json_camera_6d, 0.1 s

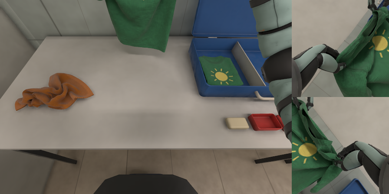R 106 -410 366, -18 -10 98, -38 -91 -16, 1, tips 13 34 103, 18 47 105, 3 49 105. L -130 -408 367, 16 -10 98, -35 92 15, 0, tips 15 -36 102, 19 -50 105, 4 -49 105. Base. Head 0 44. Camera 496, 0 -55 -84
{"right": {"position": [0.106, -0.410, 0.366], "rotation": [-0.910, 0.397, -0.123, -0.376, -0.913, -0.159], "gripper": 0.001, "thumb": [0.013, 0.034, 0.103], "index": [0.018, 0.047, 0.105], "middle": [0.003, 0.049, 0.105]}, "left": {"position": [-0.130, -0.408, 0.367], "rotation": [0.921, 0.372, -0.118, -0.354, 0.923, 0.150], "gripper": 0.000, "thumb": [0.015, -0.036, 0.102], "index": [0.019, -0.050, 0.105], "middle": [0.004, -0.049, 0.105]}, "base": [0.000, 0.000, 0.000], "head": [-0.002, 0.769]}

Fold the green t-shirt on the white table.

{"right": {"position": [0.106, -0.423, 0.364], "rotation": [-0.914, 0.388, -0.115, -0.365, -0.913, -0.182], "gripper": 0.000, "thumb": [0.014, 0.049, 0.097], "index": [0.017, 0.035, 0.100], "middle": [0.003, 0.044, 0.102]}, "left": {"position": [-0.131, -0.422, 0.365], "rotation": [0.920, 0.376, -0.107, -0.355, 0.918, 0.177], "gripper": 0.000, "thumb": [0.015, -0.050, 0.097], "index": [0.017, -0.037, 0.100], "middle": [0.004, -0.043, 0.102]}, "base": [0.000, 0.000, 0.000], "head": [-0.002, 0.768]}
